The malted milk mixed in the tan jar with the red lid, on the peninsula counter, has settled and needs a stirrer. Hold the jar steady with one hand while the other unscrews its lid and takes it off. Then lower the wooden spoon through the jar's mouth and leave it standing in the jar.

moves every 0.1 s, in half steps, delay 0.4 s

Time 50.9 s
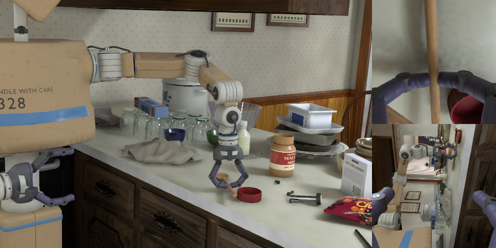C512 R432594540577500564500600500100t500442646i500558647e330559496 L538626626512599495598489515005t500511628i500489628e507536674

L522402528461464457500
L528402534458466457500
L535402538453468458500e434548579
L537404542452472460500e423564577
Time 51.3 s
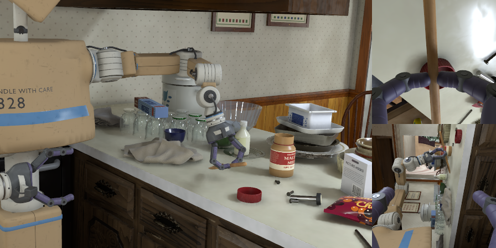C512 R432594540577500564500600500100t500442646i500558647e330559496 L541607630545587481583467545005t500511628i500489628e499537694

L541406547447476460500
L546408550445480460500
L550410555442482461500e396606534
L554416557442486461500e415610503
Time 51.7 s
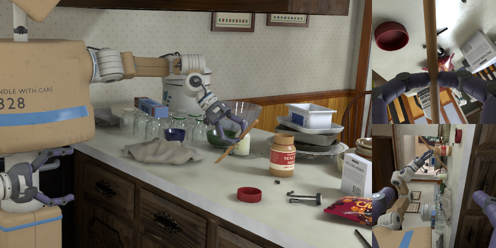C512 R432594540577500564500600500100t500442646i500558647e330559496 L549586637573561470559465573005t500511628i500489628e485547710

L562420563446490461500e440596486
L566424568456494468500e474562481
L572426576468496475500e505524484
L578434580484498488500e529484495
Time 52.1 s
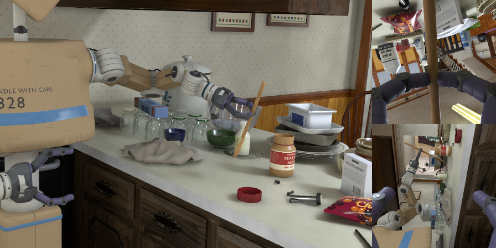C512 R432594540577500564500600500100t500442646i500558647e330559496 L560568648590525464540486590005t500511628i500489628e465566718

L575448576e540464500
L574462575e544460497
L561476564
L547484549
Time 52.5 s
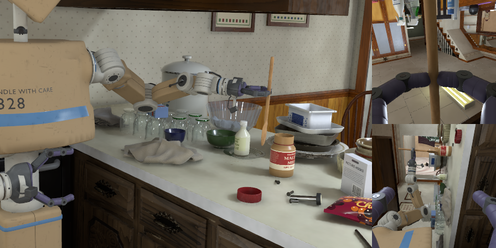C512 R432594540577500564500600500100t500442646i500558647e330559496 L575553663593502464536500593005t500511628i500489628e465572715

L529490530
hold
hold
hold
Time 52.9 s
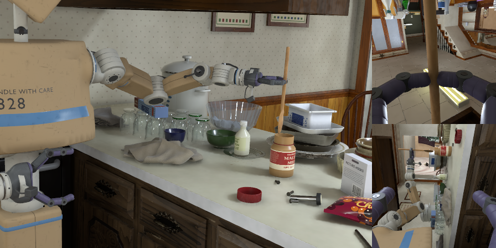C512 R432594540577500564500600500100t500442646i500558647e330559496 L588548676593502463537500593005t500511628i500489628e471566715

L497496501
L499500502
L506510499
L509524496
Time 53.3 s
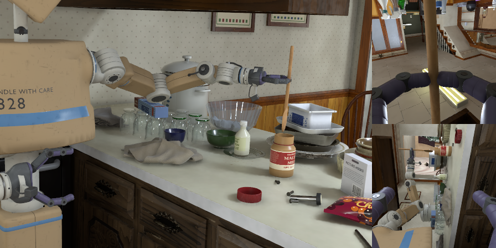C512 R432594540577500564500600500100t500442646i500558647e330559496 L591547678593502464536500593005t500511628i500489628e473563715

L507536497
L498544499
L496548500501500503500e495520492
L497548501502500504500
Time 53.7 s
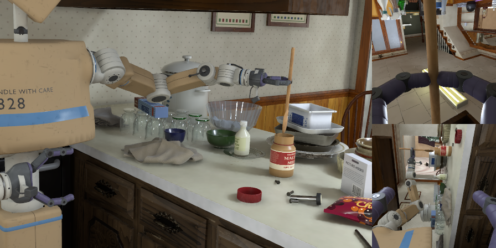C512 R432594540577500564500600500100t500442646i500558647e330559496 L592550678593502464536500593005t500511628i500489628e474563714

L498550499502500504500
L498550499501500506500
L500554500503500507500
L497560501503500507500
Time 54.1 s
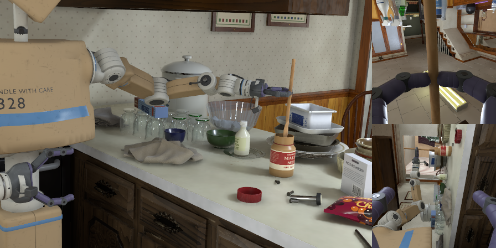C512 R432594540577500564500600500100t500442646i500558647e330559496 L593561678593504464536500593005t500511628i500489628e473567713

L494558501503500507500
L494550501503500507500e501518491
L494538501e501516491
L494528501501500503500
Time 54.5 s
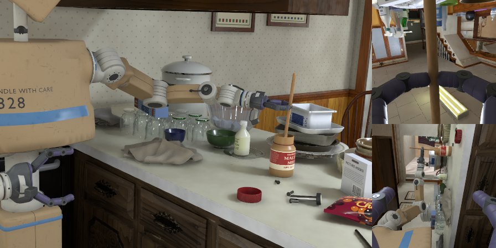C512 R432594540577500564500600500100t500442646i500558647e330559496 L593572678593508464536500593005t500511628i500489628e472569713

L494522501
L494520501t500490493i500516491
L494510501t500496498i500506498
L494502501t500501500i500499500
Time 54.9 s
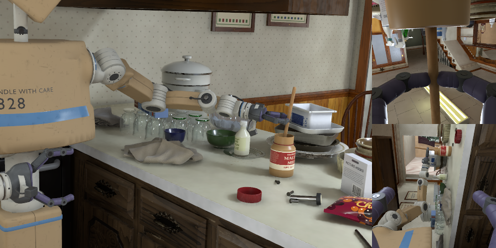C512 R432594540577500564500600500100t500442646i500558647e330559496 L593583678593512464536500593005t500511628i500489628e472572711

Lt500503500i500498500
Lt500505499i500496499
Lt500517501i500483500
Lt500518501i500482501
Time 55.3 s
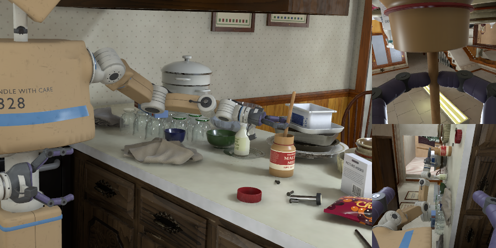C512 R432594540577500564500600500100t500442646i500558647e330559496 L593586678593512464536500593006t500512629i500489629e472573711

Lt500512501i500487501
Li500494501
Li500498501
hold
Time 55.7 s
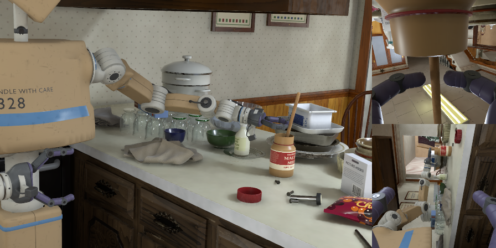C512 R432594540577500564500600500100t500442646i500558647e330559496 L592587678593512464536500593028t500523629i500479629e471573711

hold
hold
hold
hold
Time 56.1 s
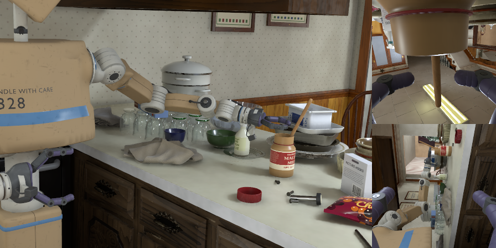C512 R432594540577500564500600500100t500442646i500558647e330559496 L592587678593512464536500593045t500531630i500470630e471573711

L498496499
hold
hold
hold
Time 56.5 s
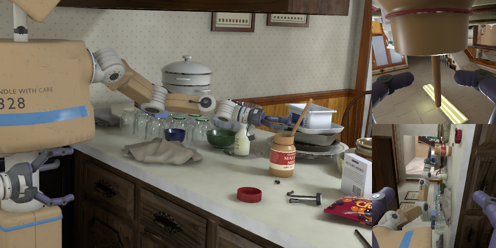C512 R432594540577500564500600500100t500442646i500558647e330559496 L592587678593512464536500593045t500531630i500469631e471573711

L476490508t500504505i500493508
L456482517i500495505
L439474525502500504500t500509511i500485514
L432466526504500509500t500519513i500483511
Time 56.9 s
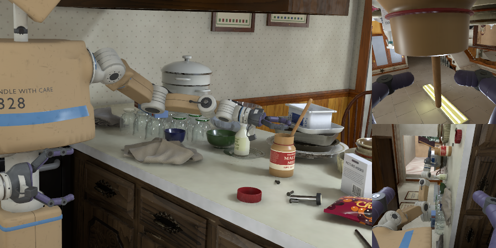C512 R432594540577500564500600500100t500442646i500558647e330559496 L593587678593512464536500593045t500531630i500469631e472573711

L425458529505500515500t500517510
L424452530507502519500e446462537
L435456525507502516500e459464528
L448466519506500513500
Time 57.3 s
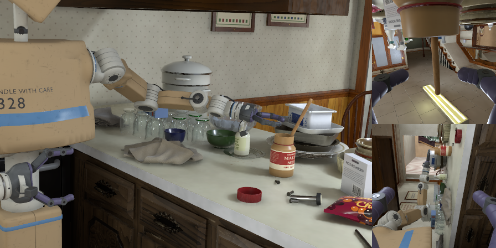C512 R432594540577500564500600500100t500442646i500558647e330559496 L582583682592516465536500593072t500543642i500453645e461571717

L469480511
hold
hold
hold
